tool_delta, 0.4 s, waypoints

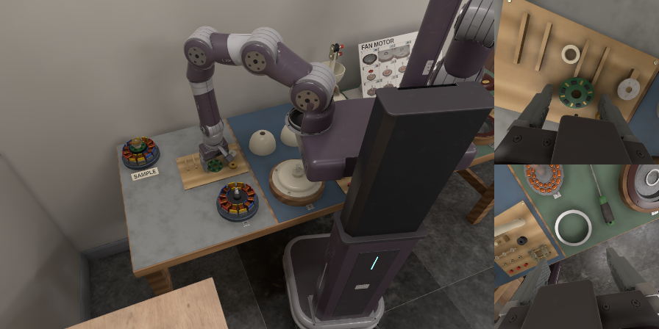R 660 719 953, 0 100 0, 100 0 8, 94. L -149 938 884, -6 98 17, 87 -3 50, 76. Base. Camera 967, -2 73 68, 100 3 0

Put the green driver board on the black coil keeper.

R500501501 L500501509500500500479 B500500500
